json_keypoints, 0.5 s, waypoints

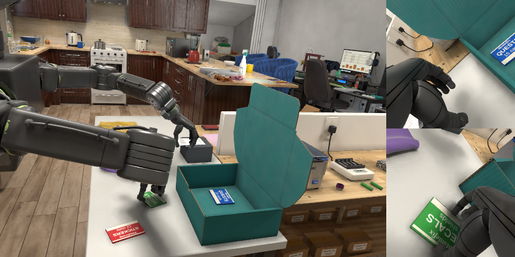R 444 44 789, 0 0 -100, 91 41 0, 33, tips 13 9 96, 13 71 98, 5 37 55, -8 34 50, -18 34 44. L 577 172 918, 2 0 -100, -100 4 -2, 40, tips 13 -13 104, 17 -66 106, 3 -66 105, -11 -66 102, -23 -68 92. Base. Camera 290 -763 1302, 30 90 -31, 95 -29 9
{"right": {"points": [443.4, 43.7, 909.0, 419.6, 32.9, 789.0, 467.6, 54.6, 789.1], "thumb": [12.7, 8.6, 95.8], "index": [12.7, 71.1, 98.3], "middle": [5.2, 36.8, 54.8], "ring": [-8.2, 33.9, 49.5], "little": [-17.9, 33.6, 44.5]}, "left": {"points": [575.5, 171.9, 1038.0, 547.4, 173.3, 917.5, 607.5, 170.8, 918.5], "thumb": [12.6, -13.2, 104.3], "index": [17.2, -65.9, 105.6], "middle": [3.4, -65.9, 105.4], "ring": [-10.7, -66.3, 102.4], "little": [-22.7, -68.0, 91.5]}, "base": [0.0, 0.0, 0.000]}

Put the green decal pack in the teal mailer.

{"right": {"points": [444.1, 43.4, 914.6, 421.7, 33.1, 794.6, 466.9, 53.6, 794.7], "thumb": [12.8, 10.9, 95.7], "index": [12.8, 69.0, 98.1], "middle": [5.2, 37.6, 53.8], "ring": [-8.2, 34.6, 48.5], "little": [-17.8, 34.4, 44.3]}, "left": {"points": [575.5, 171.8, 1037.9, 547.5, 173.3, 917.4, 607.5, 170.8, 918.4], "thumb": [12.7, -13.1, 104.2], "index": [17.2, -65.4, 105.1], "middle": [3.4, -65.8, 105.7], "ring": [-10.7, -66.1, 102.4], "little": [-22.7, -67.8, 91.5]}}
